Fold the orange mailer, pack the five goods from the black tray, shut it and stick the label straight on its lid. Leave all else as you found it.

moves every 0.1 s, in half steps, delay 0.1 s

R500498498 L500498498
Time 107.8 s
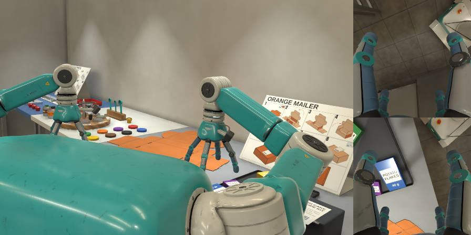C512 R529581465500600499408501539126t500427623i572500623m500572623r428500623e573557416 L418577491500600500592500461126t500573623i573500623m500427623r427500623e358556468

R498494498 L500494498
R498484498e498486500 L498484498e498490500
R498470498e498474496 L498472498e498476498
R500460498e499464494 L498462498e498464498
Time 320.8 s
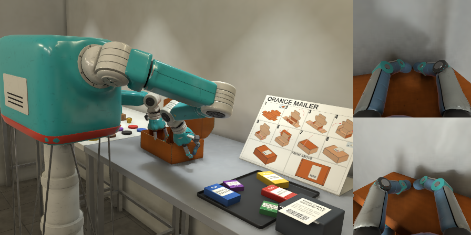C512 R519607561539587531408536514011t500488620i512500620m500513620r489500620e534538486 L483610610516598513516485597014t500512621i511500619m500485617r487500620e404555613

L496518498509496493500
L498514498511496489500
L498510498511496489500
L498506498511496487500
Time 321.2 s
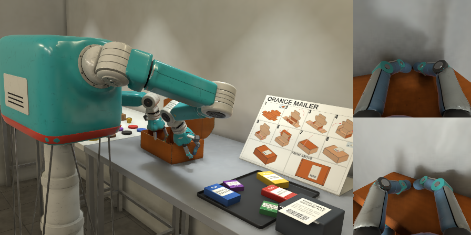C512 R519607561539587531408536514011t500488620i512500620m500513620r489500620e534538485 L483610610520597517514480597014t500512621i511500620m500485618r486500621e402556614

L498504498513494487500i494500498m500501501
L500502498517494485500
L500500496517494485500m500502500r508500496
R500500500500504500500 L498500496517494485500m500503499
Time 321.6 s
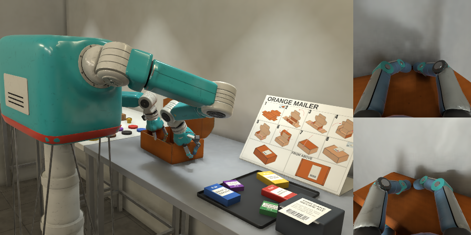C512 R519607561539587531408537514011t500488620i512500620m500513620r489500620e534538485 L483609611526594522511474596015t500512621i511500620m500483619r485500622e399557615

L498498496519494486500m500504498
L500498498521494486500
L500498498519494486500
L500500496
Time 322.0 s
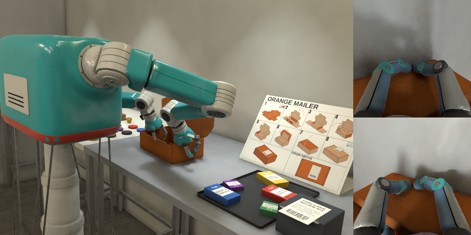C512 R519606561540586531408537514011t500488620i512500620m500513620r488500620e534538485 L483607611532590529509467594015t500512621i511500621m500483620r485500622e397558616

Li494499497m500505498r508499496
L500504496511496493500t500499500i494499497r508499496
Li494499497r508499496
Li494499497r508499496
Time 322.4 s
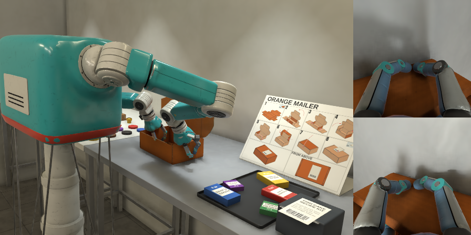C512 R519606561540586531408537514011t500488620i512500620m500513620r488500620e534537485 L483607611535588531508464593015t500512621i511500621m500483620r486500622e396559616

Lt500498499i493499496m500506498r509499496
Li493499497r508499496
Lt500499499i493499497m500505498r508499496
Li494499497r507499497
Lt500501500i495498497m500504498r506498497
Li496498497r506498497
Lt500499500i495498497r507498496
Lt500497499i492498496m499507497r509498495
Lt500496498i490498494m499509495r511498494
L498506498508494497500i491498495r510498495
R498502498500508500500 Lt500498499i492498496m499507496r509498495
R498504498498510500500 L498506500510494497500i493498496r509498495
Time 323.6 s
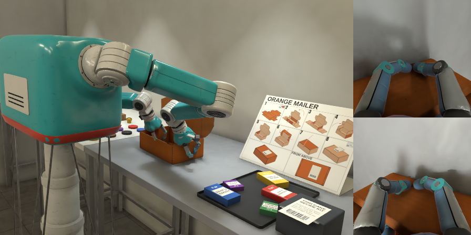C512 R519607561540586531408537514011t500488620i512500620m500513620r488500620e534537485 L483607611535588531508464593014t500512621i510500620m500484620r486500622e396559616

R498506498498512500500 L496506502i492498496m499507496r509498495
R498506496498512500500 L496508502510492497500i492498496m499507496r509498495
R498506496496512500500 L496510502i492498496m499508496r509498495
R498508496496514498500 L496514502i492498496m499508496r510498495
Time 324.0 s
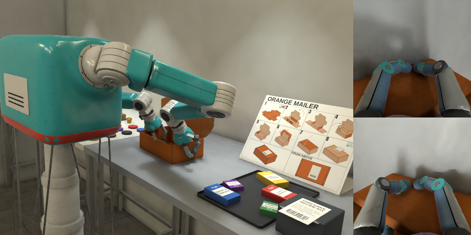C512 R519607561540586530409537515011t500488620i512500621m500513620r488500620e534538486 L483607611535588532507463593015t500512621i510500620m500483619r485500622e396559616

R498508496496516498500 L496518502i492498496m499508496r510498495
R500510496496516498500 L496520502i493498496m499508496r510498495
R500510498496516496500 L494522503t500496498m500504499
L494520503512492497500
